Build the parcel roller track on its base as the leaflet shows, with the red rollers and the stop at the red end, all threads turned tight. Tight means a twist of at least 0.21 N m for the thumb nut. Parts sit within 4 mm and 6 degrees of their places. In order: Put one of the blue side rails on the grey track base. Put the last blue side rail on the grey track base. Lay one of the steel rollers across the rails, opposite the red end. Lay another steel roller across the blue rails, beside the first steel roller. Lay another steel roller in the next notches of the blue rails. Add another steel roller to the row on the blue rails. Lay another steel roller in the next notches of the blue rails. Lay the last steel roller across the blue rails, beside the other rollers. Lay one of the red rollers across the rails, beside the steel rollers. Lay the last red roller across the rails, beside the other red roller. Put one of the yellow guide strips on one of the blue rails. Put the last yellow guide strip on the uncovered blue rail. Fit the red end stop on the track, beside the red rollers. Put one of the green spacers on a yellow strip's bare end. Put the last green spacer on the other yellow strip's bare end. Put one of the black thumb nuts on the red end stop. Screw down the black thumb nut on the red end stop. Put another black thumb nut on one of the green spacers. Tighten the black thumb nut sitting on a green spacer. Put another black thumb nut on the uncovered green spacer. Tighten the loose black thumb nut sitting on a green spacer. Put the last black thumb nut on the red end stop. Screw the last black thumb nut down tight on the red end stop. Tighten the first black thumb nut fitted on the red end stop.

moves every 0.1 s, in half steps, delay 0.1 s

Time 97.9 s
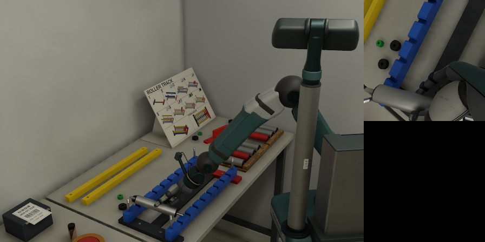C525 R479719556415539463511580558014t515527624i520567625m506545562e584614550

R502510501t506529489i505472489
R503508499499500502500
R503508499t500529489i503471488
R503512499i496470487
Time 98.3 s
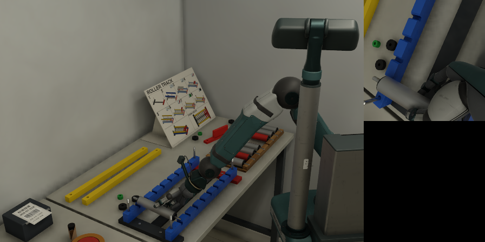C525 R479721556413535464510582556014t522527624i525567626m506545562e582615550

R502518501
R500518500i505472489
R500514500
R500510500
